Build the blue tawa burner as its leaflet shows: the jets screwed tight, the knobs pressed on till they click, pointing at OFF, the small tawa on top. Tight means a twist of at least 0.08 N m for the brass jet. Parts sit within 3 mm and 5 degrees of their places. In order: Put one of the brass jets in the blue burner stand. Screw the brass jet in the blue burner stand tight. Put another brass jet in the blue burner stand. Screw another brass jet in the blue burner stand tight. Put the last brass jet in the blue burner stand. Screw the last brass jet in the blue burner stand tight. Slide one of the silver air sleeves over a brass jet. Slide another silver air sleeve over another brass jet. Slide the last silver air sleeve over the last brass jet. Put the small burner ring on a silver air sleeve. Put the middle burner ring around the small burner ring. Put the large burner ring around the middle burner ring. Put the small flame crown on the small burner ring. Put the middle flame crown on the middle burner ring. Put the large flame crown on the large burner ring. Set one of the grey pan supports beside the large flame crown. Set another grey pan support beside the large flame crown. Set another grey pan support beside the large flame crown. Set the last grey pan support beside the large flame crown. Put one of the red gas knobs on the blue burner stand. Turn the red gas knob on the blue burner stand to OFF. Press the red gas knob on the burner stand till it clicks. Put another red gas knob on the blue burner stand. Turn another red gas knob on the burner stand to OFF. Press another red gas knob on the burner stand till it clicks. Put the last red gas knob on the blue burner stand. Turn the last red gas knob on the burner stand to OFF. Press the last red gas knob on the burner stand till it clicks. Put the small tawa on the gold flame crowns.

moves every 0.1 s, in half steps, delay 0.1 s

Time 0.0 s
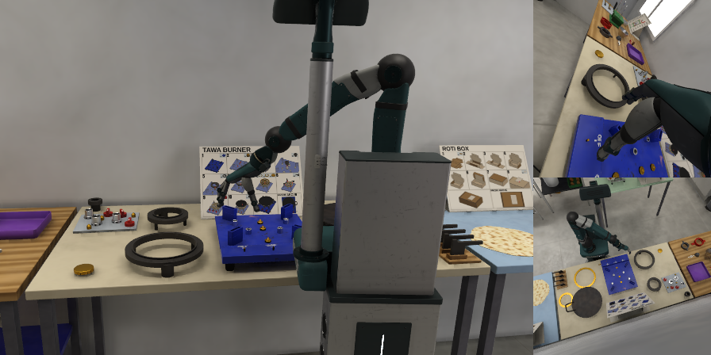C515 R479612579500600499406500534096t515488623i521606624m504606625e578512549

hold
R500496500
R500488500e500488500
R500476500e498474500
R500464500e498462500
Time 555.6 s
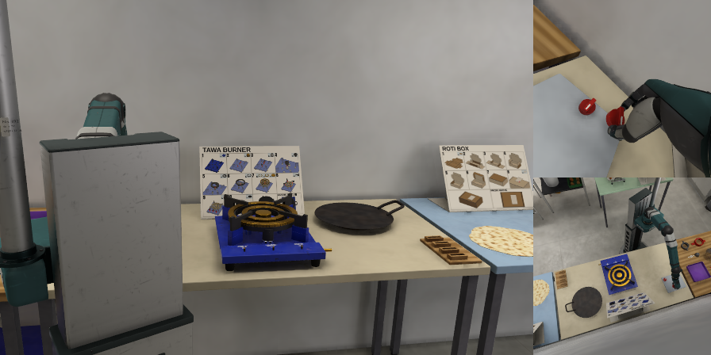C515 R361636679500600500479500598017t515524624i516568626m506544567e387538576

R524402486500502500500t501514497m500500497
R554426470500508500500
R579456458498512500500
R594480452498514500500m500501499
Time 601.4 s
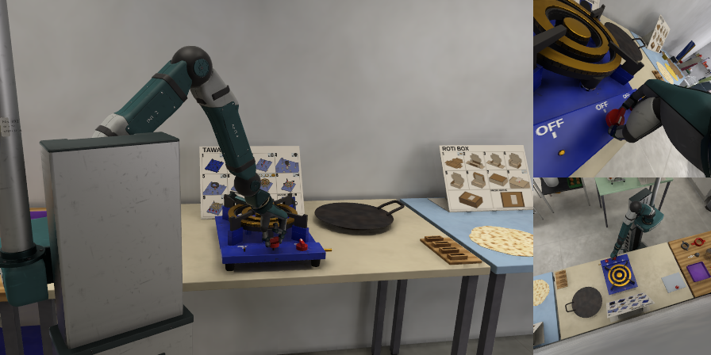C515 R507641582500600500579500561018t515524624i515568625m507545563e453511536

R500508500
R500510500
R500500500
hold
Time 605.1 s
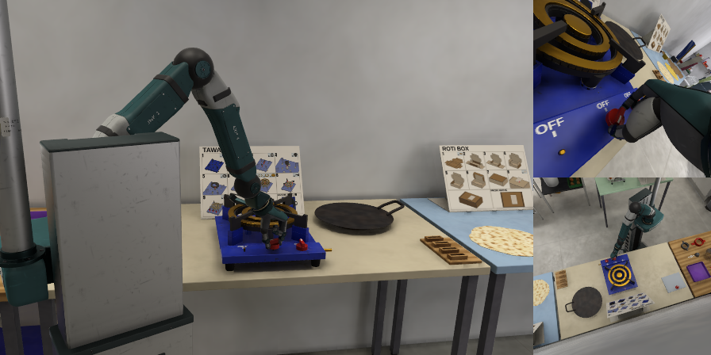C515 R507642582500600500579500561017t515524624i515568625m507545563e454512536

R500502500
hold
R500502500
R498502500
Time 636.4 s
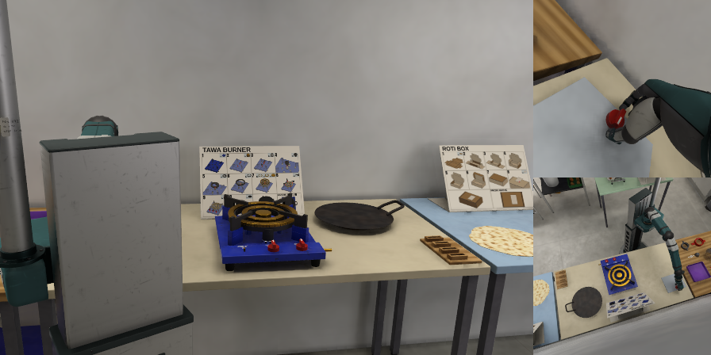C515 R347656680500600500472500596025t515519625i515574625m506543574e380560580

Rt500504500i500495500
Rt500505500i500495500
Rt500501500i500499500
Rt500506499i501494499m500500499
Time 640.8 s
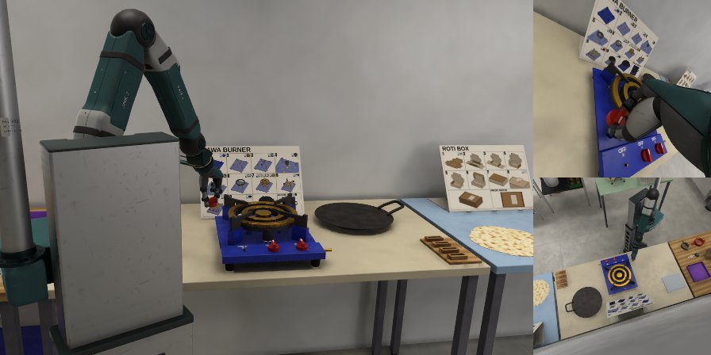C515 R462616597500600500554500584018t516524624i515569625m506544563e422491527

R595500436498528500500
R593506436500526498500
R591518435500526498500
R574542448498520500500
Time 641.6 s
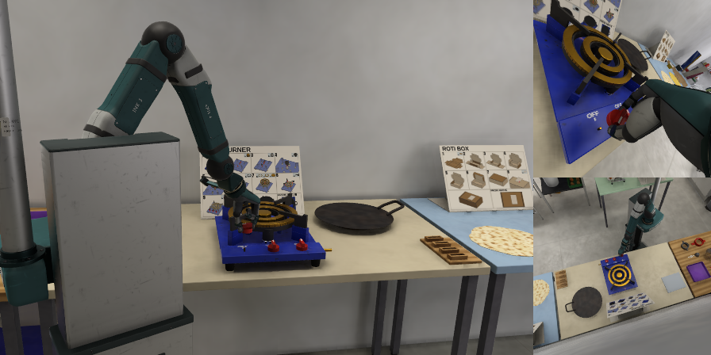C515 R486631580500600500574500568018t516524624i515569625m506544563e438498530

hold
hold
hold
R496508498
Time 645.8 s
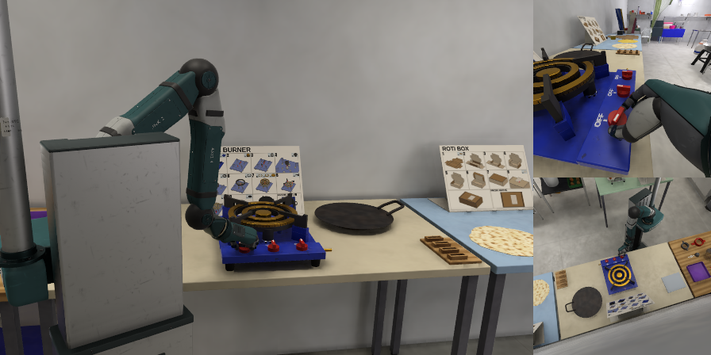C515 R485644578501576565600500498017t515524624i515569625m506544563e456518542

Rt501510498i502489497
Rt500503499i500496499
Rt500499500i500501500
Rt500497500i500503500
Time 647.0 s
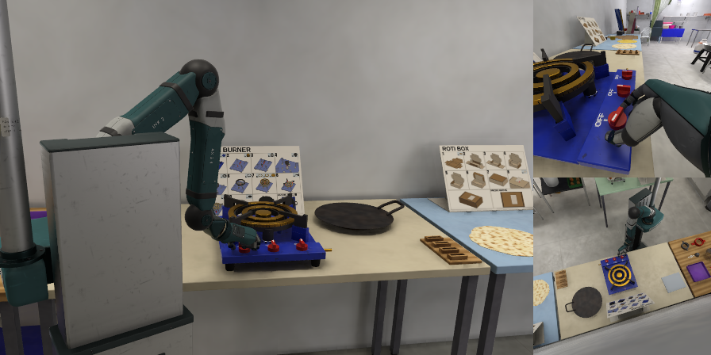C515 R485645578501576565600500498033t515513624i515580625m506543573e456519542

R502496504476484497500
R502496504472478497500
R502496504470476497500
R502496504472476497500
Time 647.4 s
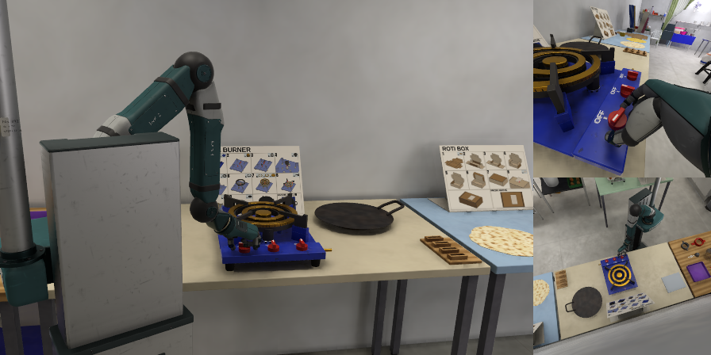C515 R485644578495586551599499511034t515513624i515580625m506543574e454514540

R502496504474476495500
R502498504474474495500
R501498506475472493500
R499498506477472491500
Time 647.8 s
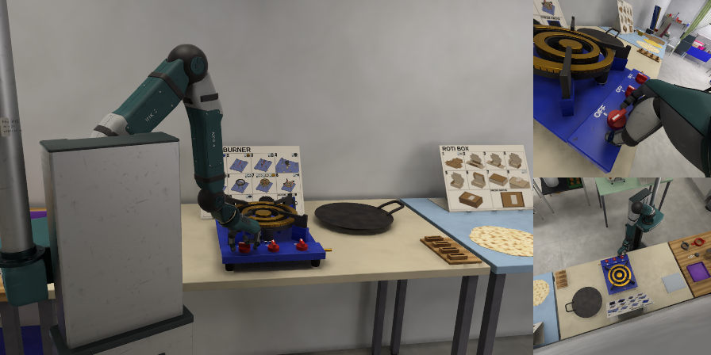C515 R485644578491594532596500529034t515513624i515580625m506543574e450510538

R498498504479472492500
R499498506481472492500
R499498506481472490500
R498500504481470488500
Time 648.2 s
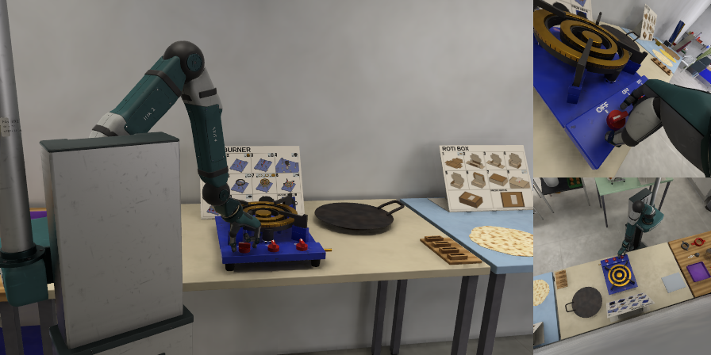C515 R485644578492599515587500549034t515513624i515580625m506543574e448508538

R498500504483470488500
R498500504483470488500
R498500504485470486500
R496500504485470486500
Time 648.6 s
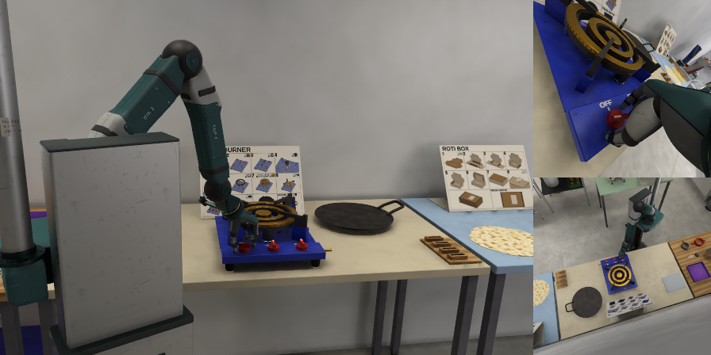C515 R485644579501600499572500569034t515513624i515580625m506543574e447507538

R496500504486470484500
R496500504488470485500
R496500502488470483500
R496500502490472483500
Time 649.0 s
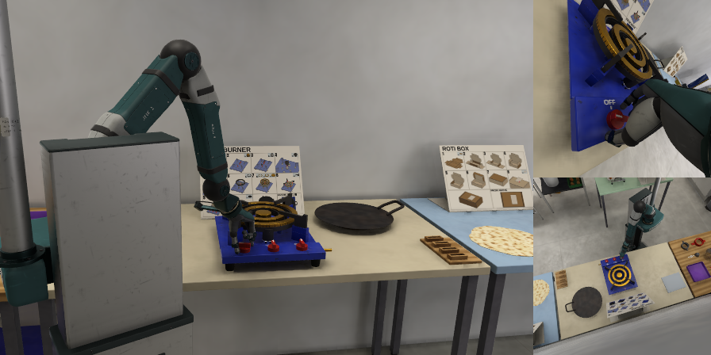C515 R485644579514599491555500584034t515513624i515580625m506543574e446507539

R496502502490472481500
R494502501490472481500
R494502501490472479500
R494500499492472477500
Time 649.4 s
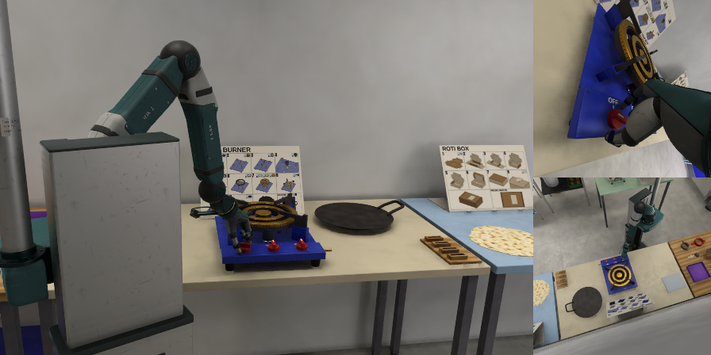C515 R484644579531594488535500594034t515513624i515580625m506543574e445508540

R496500500492476479500
R498500500495484487500
hold
hold
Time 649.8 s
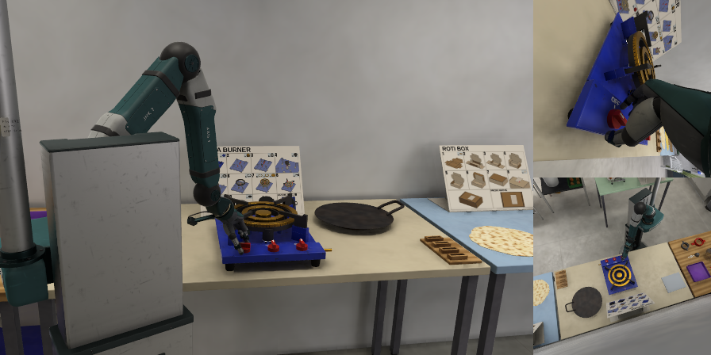C515 R484644579542590489524501597034t515513624i515580625m506543574e445509542

hold
Rt500505500i500495500
hold
Rt500505500i500495500
Rt500504500i500495500
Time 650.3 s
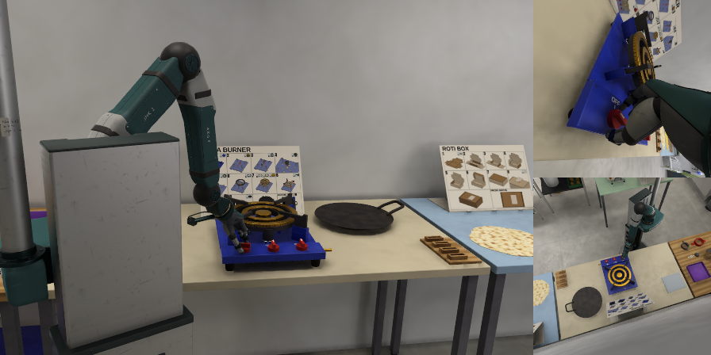C515 R484644579541590489524500597027t515517624i515576625m506543574e445509542

Rt500503500i500495500
Rt500503500i500495500
Rt500503500i500495500
Rt500504500i500495500
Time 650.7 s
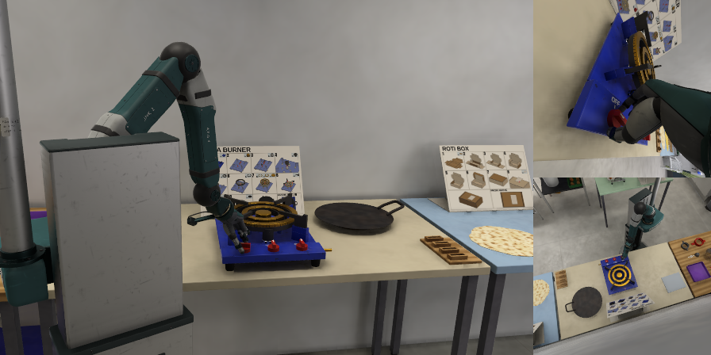C515 R484644579541590489524500597021t515521624i515571625m506543574e445509541

Rt500504500i500501500
Rt500499500i500498500
Rt500504499i501493498
Rt501509498i502486497m500500497
Rt501514497i502484496
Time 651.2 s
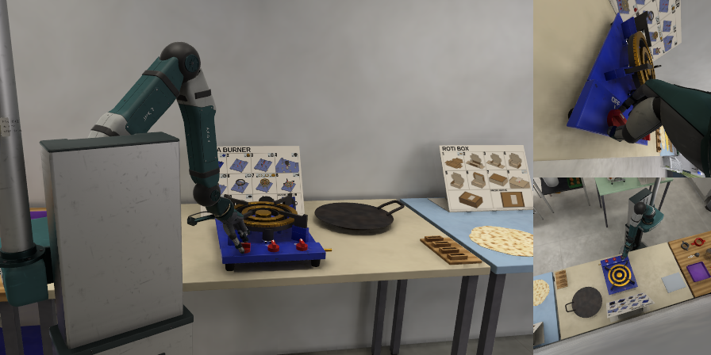C515 R484644579541590489524500597018t515523624i515569625m507543574e445509542

Rm500500497
Rm500500497
Rm500500497
Rm500500497
Rm500500497
hold
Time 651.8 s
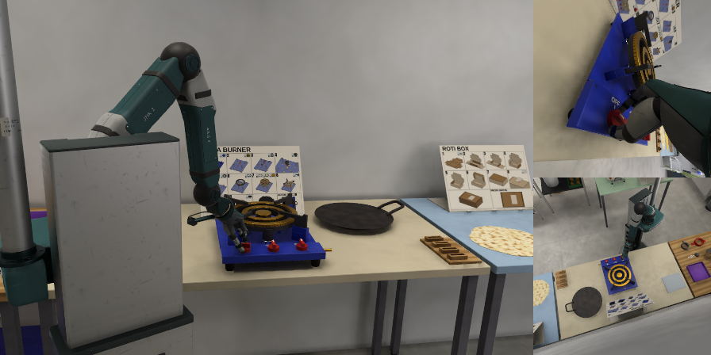C515 R484644579541590489524500597017t515524624i515568625m507543568e445509542

R500500500502506504500m500500497
R502500500504516515500
R504498498508524521500
R506498499510528521500m500501498
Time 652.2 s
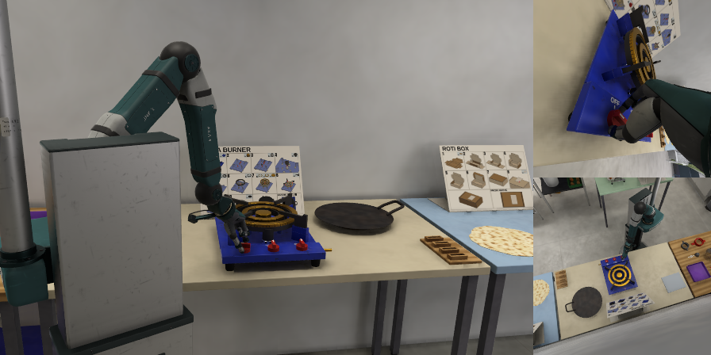C515 R484644579534593488532500595017t515524624i515568625m507543564e445508541

R504498498510528521500
R504500498510528521500
R504500498510528519500
R504500498512530517500
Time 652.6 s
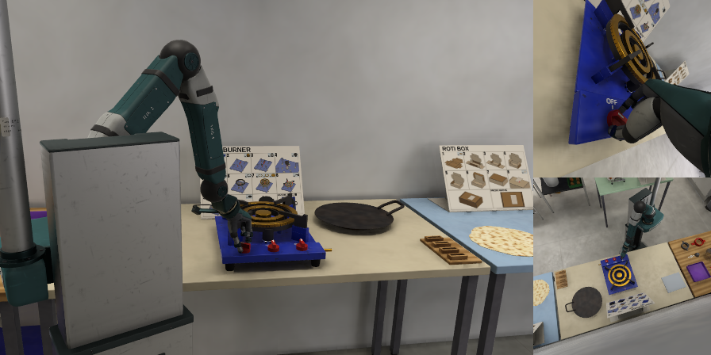C515 R485644579515598491553500585018t515524624i515568625m507544563e446507539

R504500496512530517500
R502500496512530517500
R502500496514530516500
R502500496515530514500
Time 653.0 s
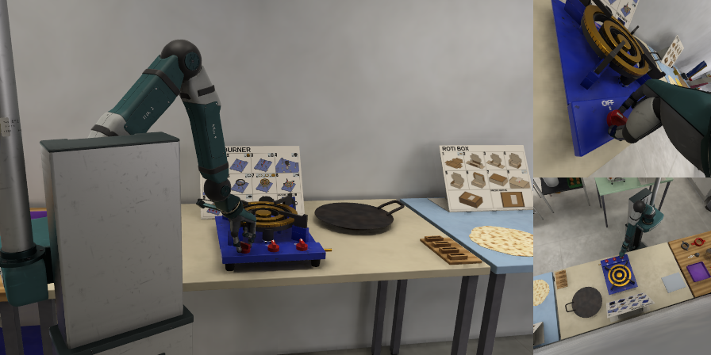C515 R485644579503600497569500572018t515524624i515568625m507544563e446507538

R500500496515530514500
R500502496517530514500
R500502496517530512500
R501502494517528510500
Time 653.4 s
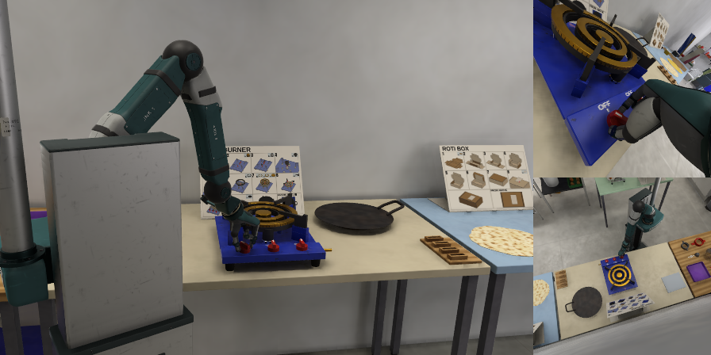C515 R485644579493599512585500553018t514524624i515568625m507544563e448508538

R501502494519528510500
R500502496521530510500
R498502496521528508500
R499502494521526506500
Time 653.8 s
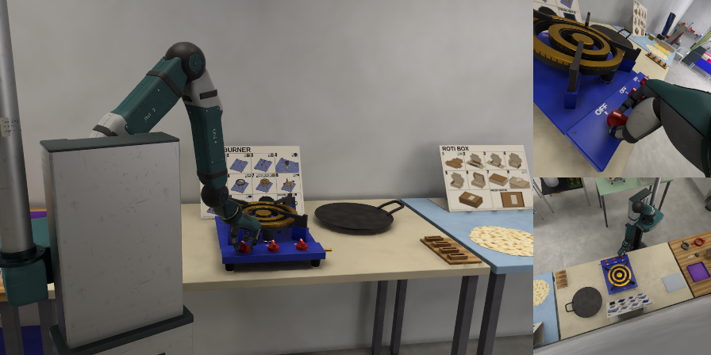C515 R485644578490596526593500536017t514524624i515568625m507544563e449509538

R499504494523526507500
R496504496525526507500t503513497m500501500
R496504496526526505500
R497504494528524503500
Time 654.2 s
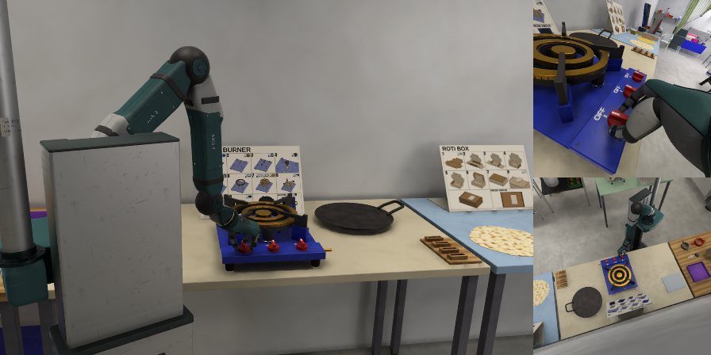C515 R485644578493588547599500515018t515524624i515568625m507545563e452512539

R496504496528522503500
R496506496530522503500
R496504496524516501500
R498502498512508499500
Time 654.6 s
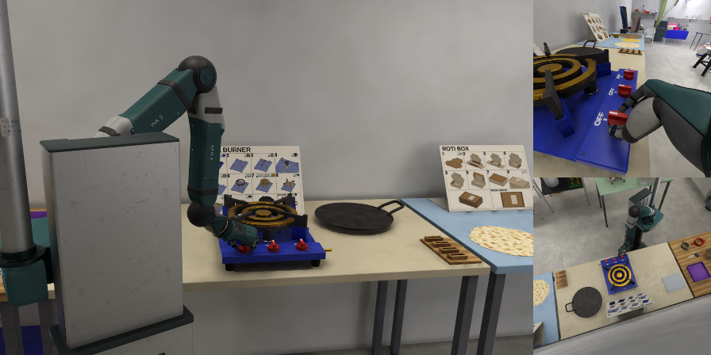C515 R485644578500578563600500500018t516524624i515569625m507545563e455516541

hold
R498500502500500500500
hold
hold
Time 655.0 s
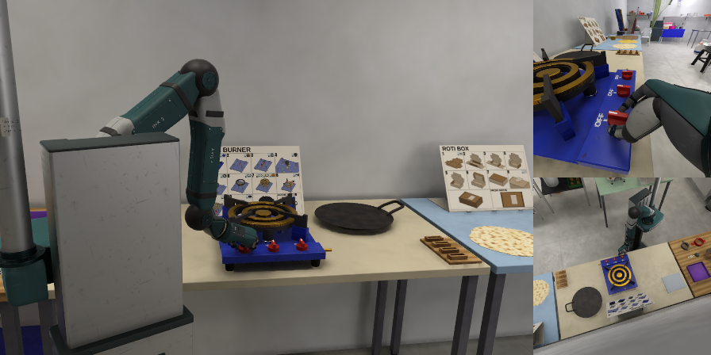C515 R485644578501576565600500499018t516524624i515569625m507545563e456518542

R500500500
hold
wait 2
R500500500
Rt500512497
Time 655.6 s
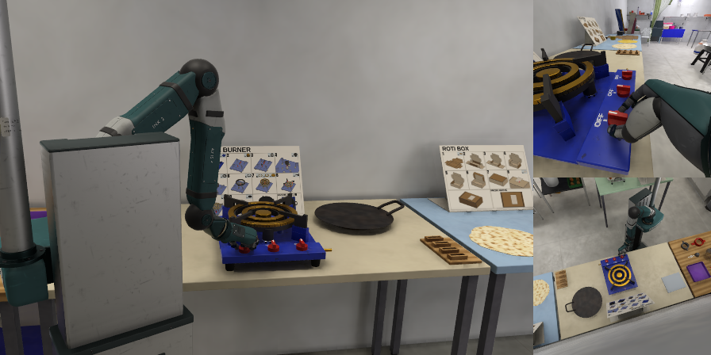C515 R485644578501576565600500499018t516524624i515568625m507545563e456518542

hold
hold
Rt500509499i502490498
Rt500503500i500497500
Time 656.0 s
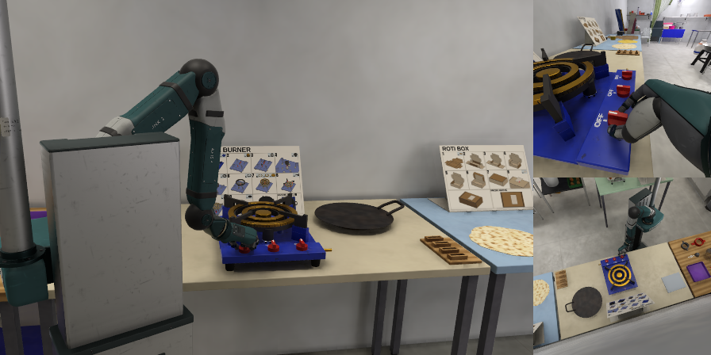C515 R485644577501576565600500499018t516524624i515568625m507545563e456518542

Rt500499500i500501500
Rt500497500i499503500
Rt500495500i500506500m500500501
Rt499489500i500512500m500499505
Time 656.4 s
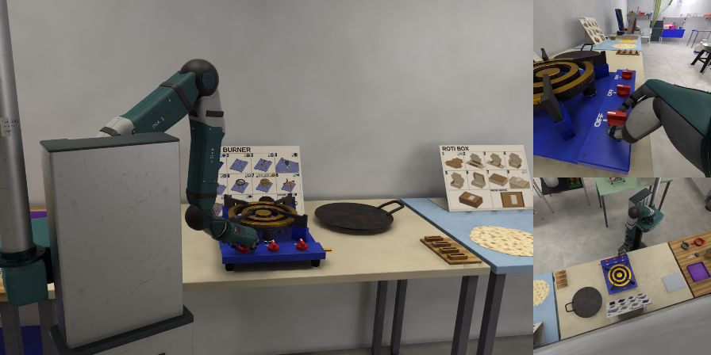C515 R485644577501576565600500499023t516521624i515572626m507545563e456518542

Rt499493500i500509500m500499506
Ri500504500m500500506
Rm500500506
Rm500499505
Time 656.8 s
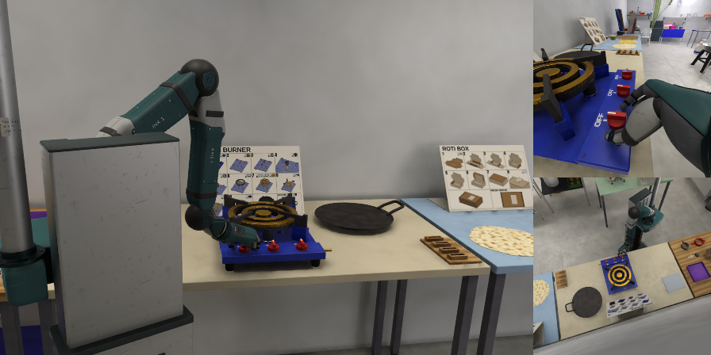C515 R485644578501576565600500499034t515514624i515580626m507544569e456518542

R500498500498498500500
R500494504488492499500
R501490506476484497500m500500501
R502488504472480497500
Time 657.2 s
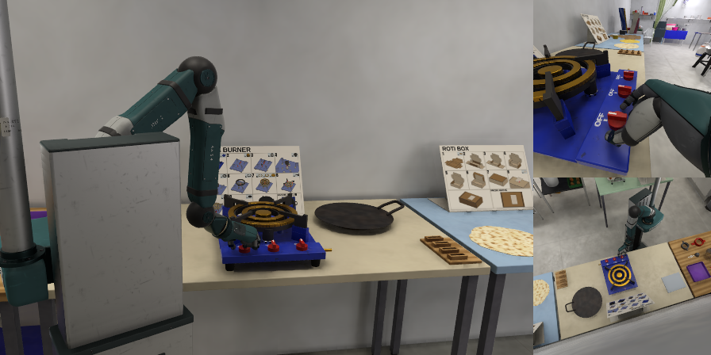C515 R485644578499580560600500503033t515513624i515580626m507543573e455517541

R500488504472478497500
R500488504474476495500
R502488504477476491500
R502488504477474491500
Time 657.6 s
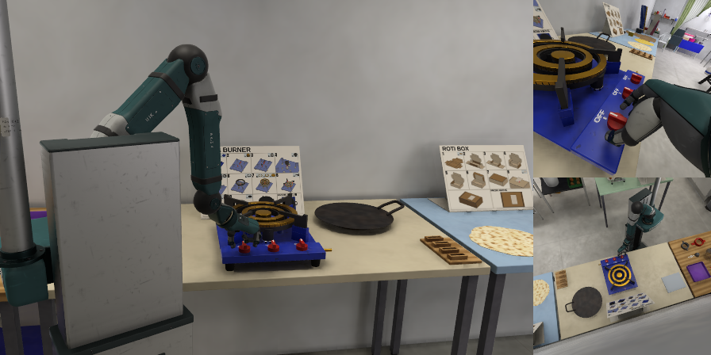C515 R485641578493591540597498522033t515514624i515580626m507543574e450509537

R499490506479474492500
R499490506479474490500
R500490504479474490500
R500490504479474492500
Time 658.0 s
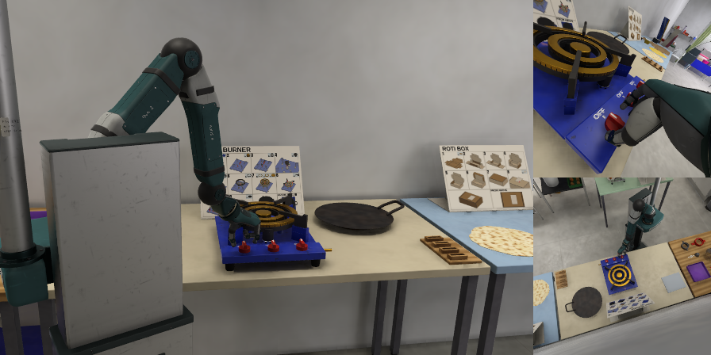C515 R485640578493596526592496539033t515514624i515580626m507543574e447506536

R497490506481474492500
R497490506481472490500
R500490504481472490500
R500490504481472492500
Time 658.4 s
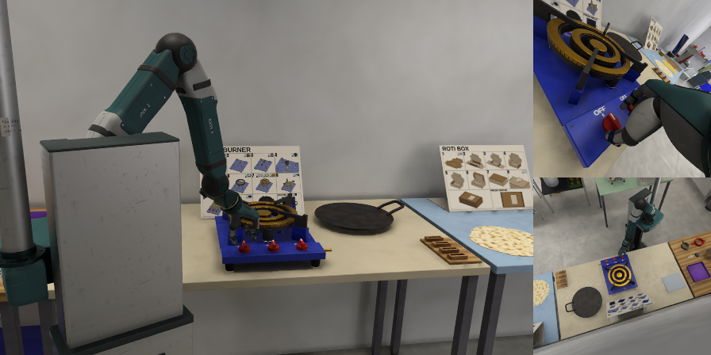C515 R485638579497600508580497559033t515514624i515580626m507543574e444503534

R500492504483476494500
R498496502490486497500
hold
hold
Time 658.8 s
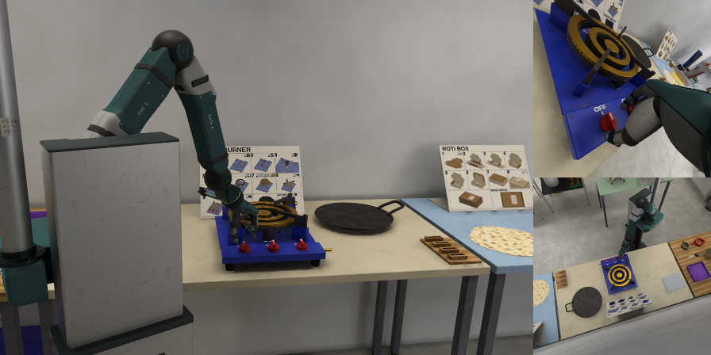C515 R485637579500600500573500568033t515514624i515580626m507543574e442502534

R498500500500500500500
R489498491496500504500
R480496482491500507500
R474496477491500509500
R474498477491500509500
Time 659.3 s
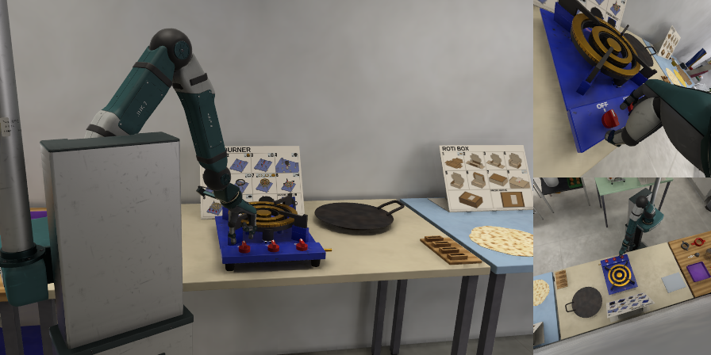C515 R483636577497600497573504568033t515514624i515580626m507543574e441501533

R485498486493500507500
hold
R500500500
hold
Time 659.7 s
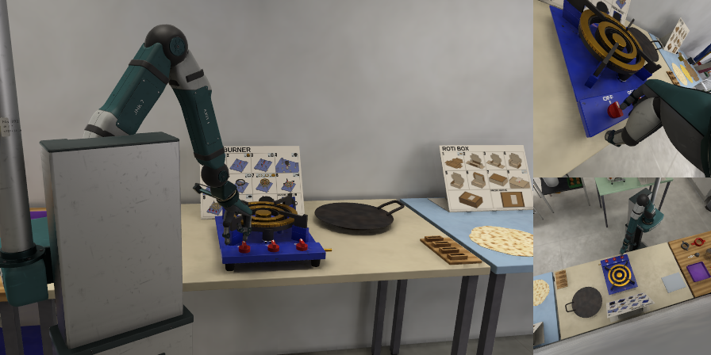C515 R479636573492599493573511568033t515514624i515580626m507543574e439499531

hold
R500504500
R500508500
R500508500
R500508500
